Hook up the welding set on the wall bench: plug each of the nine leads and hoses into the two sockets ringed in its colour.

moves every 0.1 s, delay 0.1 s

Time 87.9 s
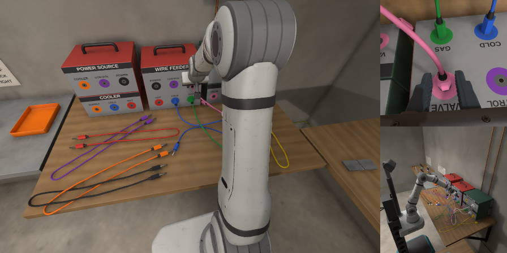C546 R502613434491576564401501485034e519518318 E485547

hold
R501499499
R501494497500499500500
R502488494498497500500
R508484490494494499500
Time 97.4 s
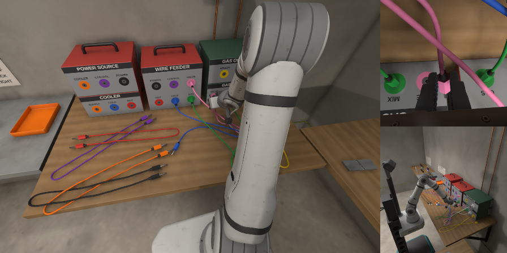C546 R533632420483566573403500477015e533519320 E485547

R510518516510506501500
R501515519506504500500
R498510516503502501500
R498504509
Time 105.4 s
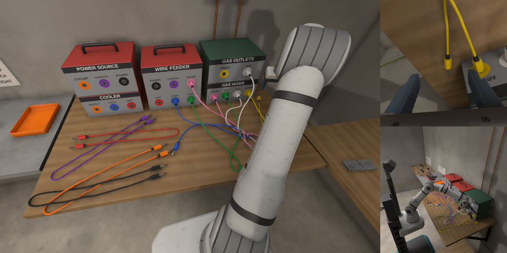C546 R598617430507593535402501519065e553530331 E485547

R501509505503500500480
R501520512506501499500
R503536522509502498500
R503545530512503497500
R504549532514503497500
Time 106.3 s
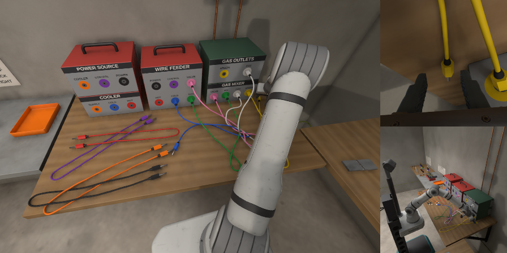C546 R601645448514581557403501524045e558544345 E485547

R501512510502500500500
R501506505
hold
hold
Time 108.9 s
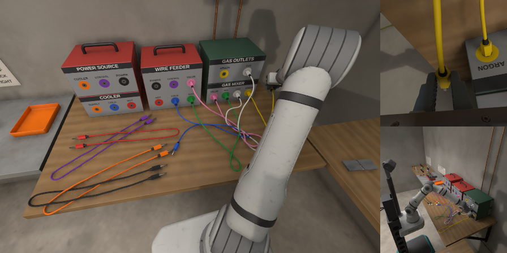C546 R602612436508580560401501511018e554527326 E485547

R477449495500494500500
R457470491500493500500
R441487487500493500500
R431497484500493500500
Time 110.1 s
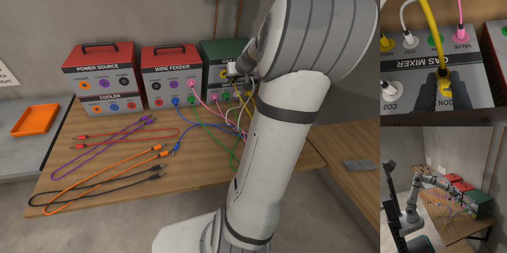C546 R546603428491579561401501485018e532515311 E485547

R497506516
R498499509500499500500
hold
hold
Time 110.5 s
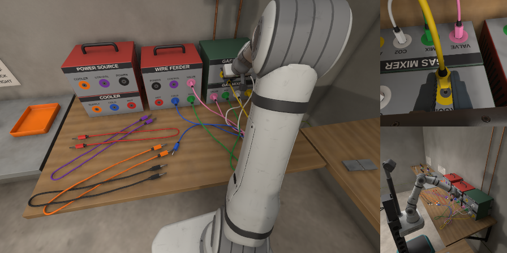C546 R545605433490579560401501483018e533517315 E485547

hold
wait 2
R499500506
R498499512
R497500517499500500500
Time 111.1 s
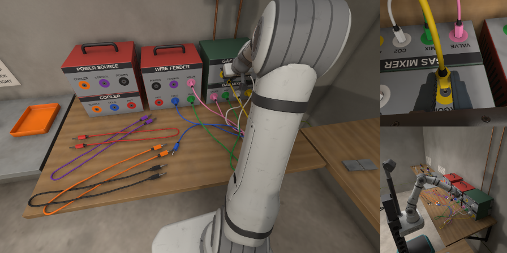C546 R545604434490579560401501483018e533517317 E485547

R497500517
R497500517
R497499517
R497500519
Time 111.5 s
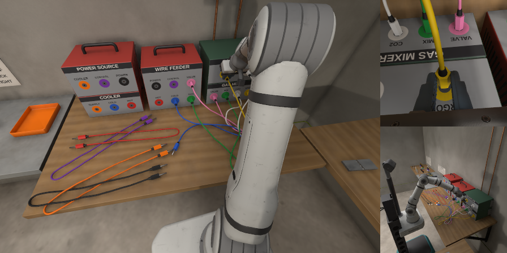C546 R544605440490580559401500483018e533520322 E485547

R497500521
R497500519
hold
hold
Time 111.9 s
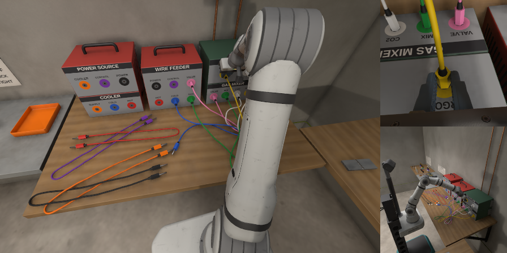C546 R543605444490581557401500483018e533521326 E485547

hold
R499499506
R500499500
R501499499
hold
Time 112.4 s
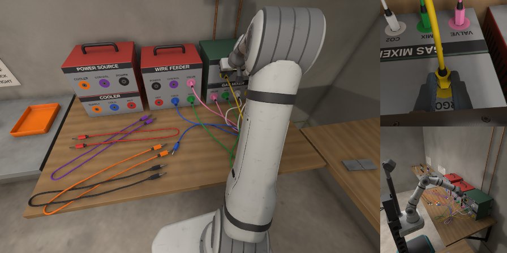C546 R543605443490580559401500483018e533521323 E485547

R501498499
hold
hold
R501498499501500500516
hold
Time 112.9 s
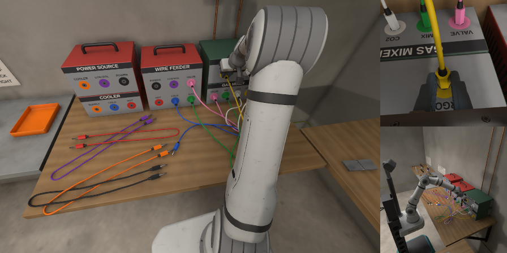C546 R544605443490580559401500483018e533521323 E485547

hold
hold
hold
hold
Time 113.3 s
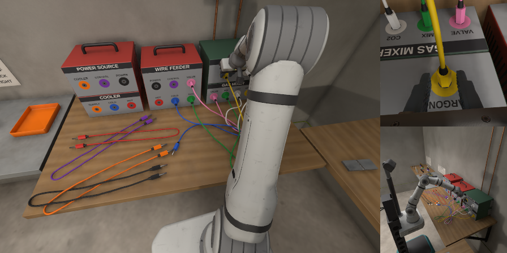C546 R544604442490580560401500483034e533520323 E485547

R500497498
R500492497499499499500
R499485493498495499500
R498479488498488499500
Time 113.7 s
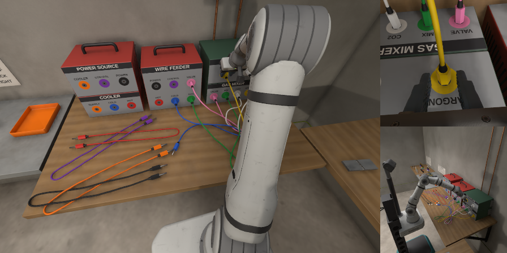C546 R544601441489580558402501480034e533520321 E485547

R493480483498481499524
R486488480497475499500
R479500479496471499500
R477506479496470498500
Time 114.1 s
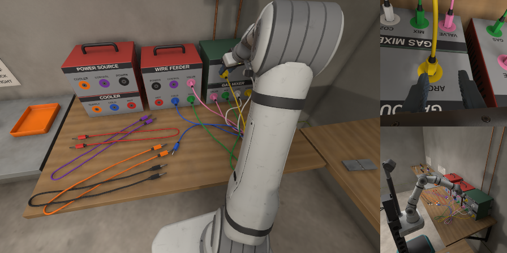C546 R537597433471583547416501446053e534518318 E485547

R477507478496471497500
R477507477496471497500
R477508477497470497500
R478508478497470497500
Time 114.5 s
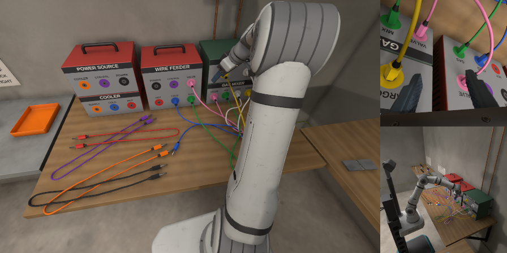C546 R529600425460587531440501420058e534519320 E485547

R477507478498470496500
R478507478498471496500
R479508477499471496500
R479508477499471496500
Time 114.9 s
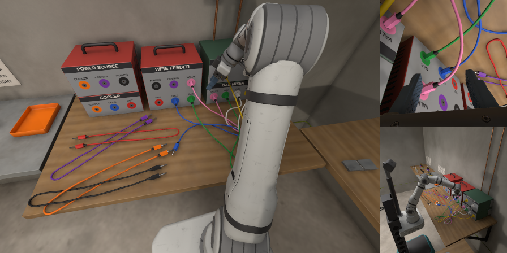C546 R519603415457590509481501402058e532520322 E485547

R480508478499471495500
R480507478500471495500
R480507479500471496500
R480507478501471496500
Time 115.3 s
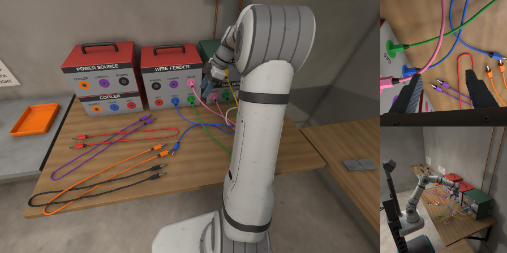C546 R512606408462592494517501401058e528520323 E485547

R481508479501470496500
R481507479502470496500
R481507479502471496500
R481507480502471496500
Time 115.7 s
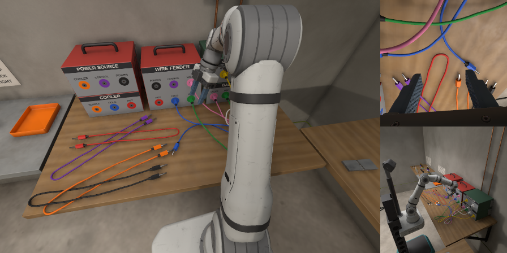C546 R504609400472594482555500417058e523520323 E485547

R481507480503471497500
R481507481503471497500
R481507480503471498500
R481507481504472498500
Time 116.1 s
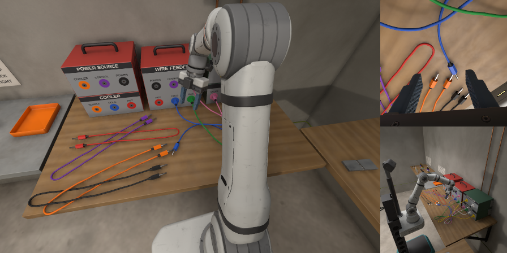C546 R496612392485596477584500445058e518519320 E485547

R483506483503476498500
R486505485502483499500
R490504491501490500500
R496502496501496500500
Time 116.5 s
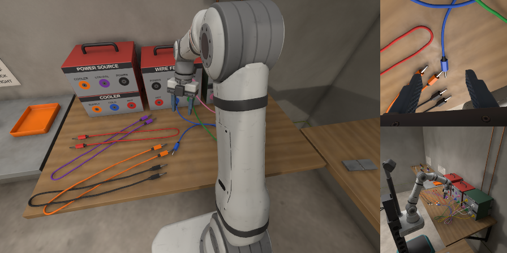C546 R490614387493597477595500469058e514518317 E485547

hold
hold
R500499500
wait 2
R498507494498500501460
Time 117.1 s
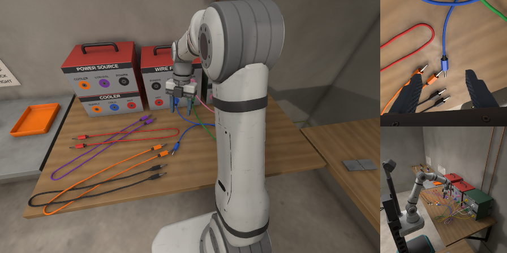C546 R489614386493597477595500470058e514518317 E485547

R495516486496501501460
R491528474493501502460
R488536465491502503464
R487541459489502504500
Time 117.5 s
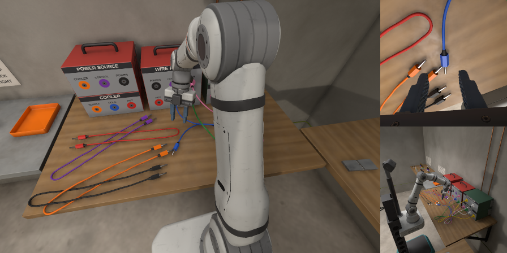C546 R486624377490595470595500468031e513518318 E485547

R487542459489502504500
R488539463490502503500
R490534468491502503500
R492529476493501502500
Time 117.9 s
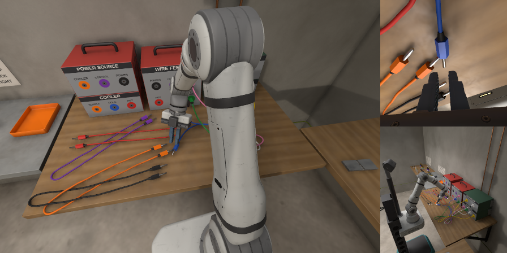C546 R481641361484588456594500465013e510522324 E485547

R494524484496501502500
R496517490
R498512493
R499506496500500500500
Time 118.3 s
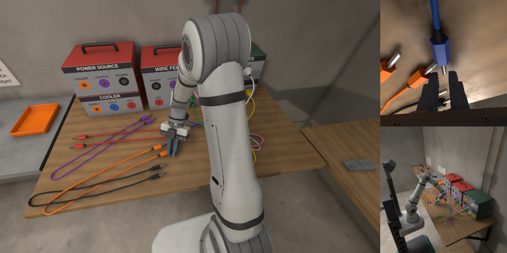C546 R479647357483587454594500465013e508524327 E485547

R500502499500500500518
hold
hold
hold
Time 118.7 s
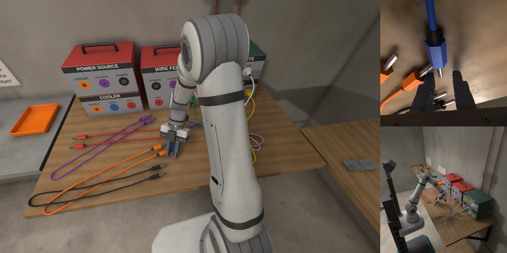C546 R479648357483587454594500465031e507524327 E485547

hold
R501500503
R503500508
R505500514
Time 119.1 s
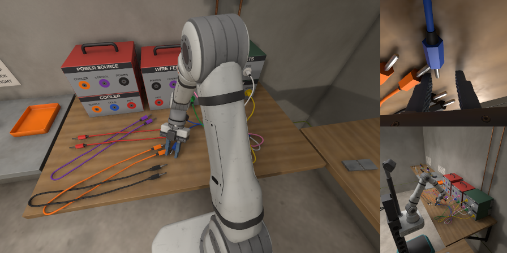C546 R480648359483587454594500465031e508525328 E485547

R506500518
R507500520
R507500520
R506500517
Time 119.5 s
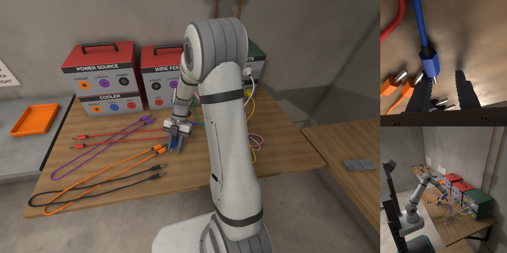C546 R483648367483587454594500465031e509527332 E485547

R504500512
R502500506
hold
hold
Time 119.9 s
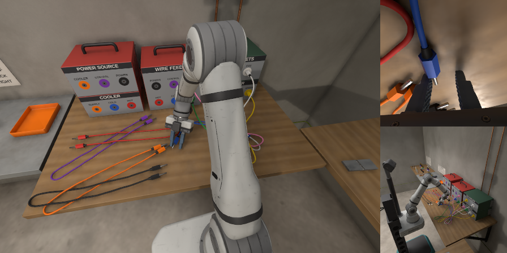C546 R484648369483587454594500465031e509528334 E485547

hold
R501494502
R501488505
R502480509502500499500
R503475513505499498503
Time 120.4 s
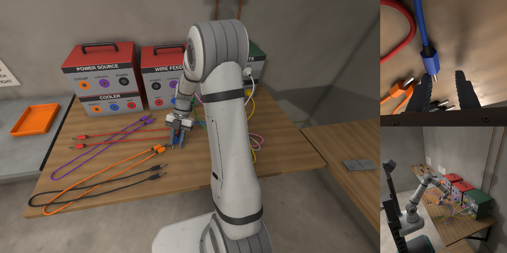C546 R484644371483587454594500465031e510527332 E485547

R503473521508499497500
R503476528509498497500
R501483528507499498500
R501489522505499498500
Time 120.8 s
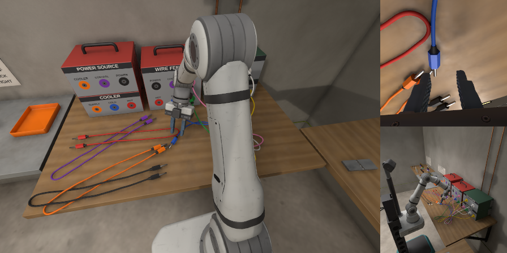C546 R485635380487592464594500467034e511524329 E485547

R500495512
R500498505
hold
R500500499501500500500
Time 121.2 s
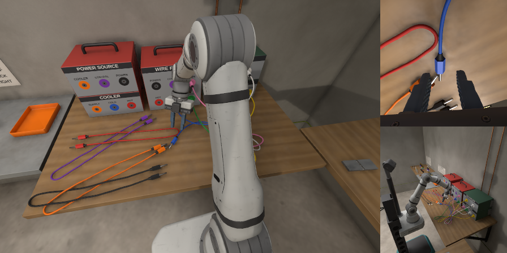C546 R485633384489593466594499467034e511525329 E485547

R500500499
hold
hold
R497509497497503501500
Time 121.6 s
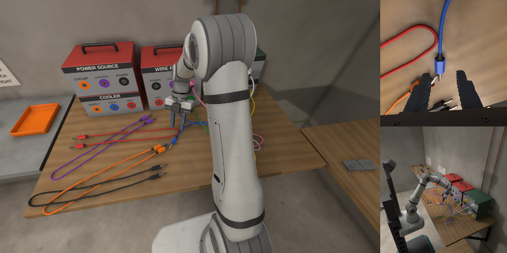C546 R485633384489594467594500467034e511524329 E485547

R494519492493506503500
R491530488490508504500
R491533486490508504500
R492527487493506503500
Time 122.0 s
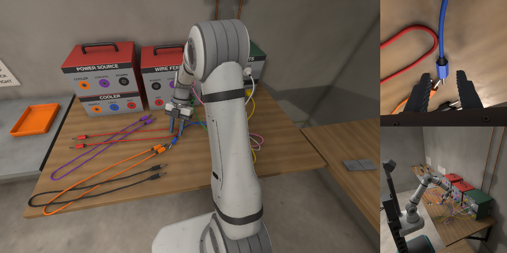C546 R482645379480588457590500457034e510529336 E485547

R495517491
R498507496499501501500
hold
hold
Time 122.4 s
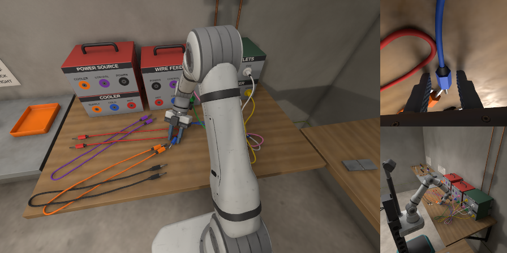C546 R481648377478587455590500456034e509532338 E485547

hold
hold
R500500500500500500466
hold
hold
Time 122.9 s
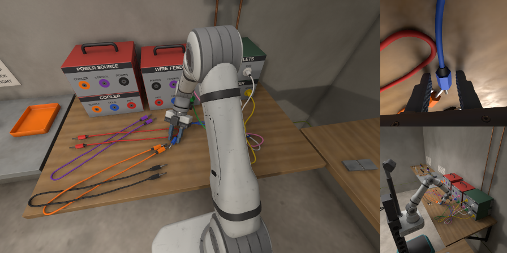C546 R481648377478587455590500456020e509532338 E485547

hold
hold
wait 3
R501493502500501500500
R501486504500503500500
